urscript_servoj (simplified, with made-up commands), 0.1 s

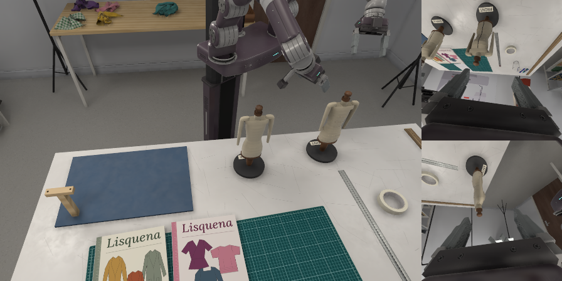R joints 13 25 10 85 -137 -75 60, 492 -141 427, 2 67 -74, -100 2 0, 94. L joints 12 16 0 111 -124 -44 82, 516 155 444, 47 -49 -74, 72 69 0, 94. Torso joints 873. Base. Camera 897 -918 975, -53 42 -73, 62 79 1
right: servoj([0.2351, 0.4410, 0.1694, 1.4892, -2.3963, -1.3146, 1.0545])
right: rq_move(0)
left: servoj([0.2106, 0.2774, -0.0055, 1.9351, -2.1571, -0.7598, 1.4379])
left: rq_move(1)
set_torso([0.873])
set_base([0.000, 0.000, 0.0000])

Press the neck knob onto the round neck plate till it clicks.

halt
